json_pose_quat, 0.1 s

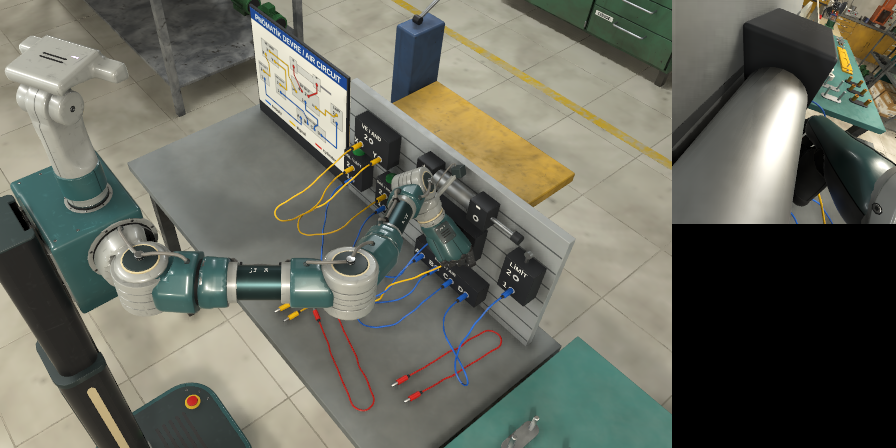R 689 -330 176, 34 5 -94, -8 -99 -8, 4, tips 14 34 106, 18 60 108, 7 45 62, -10 43 55, -22 42 51. Base. Camera -78 -871 1277, 41 53 -74, 79 -61 0
{"arm": {"position": [0.689, -0.330, 0.176], "rotation": [0.032, -0.984, 0.048, -0.169], "gripper": 0.004, "thumb": [0.014, 0.034, 0.106], "index": [0.018, 0.060, 0.108], "middle": [0.007, 0.045, 0.062], "ring": [-0.010, 0.043, 0.055], "little": [-0.022, 0.042, 0.051]}, "base": [0.000, 0.000, 0.000]}

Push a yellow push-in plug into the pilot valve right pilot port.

{"arm": {"position": [0.679, -0.331, 0.186], "gripper": 0.012, "thumb": [0.016, 0.029, 0.106], "index": [0.017, 0.068, 0.107], "middle": [0.007, 0.044, 0.068], "ring": [-0.010, 0.042, 0.058], "little": [-0.022, 0.041, 0.054]}}
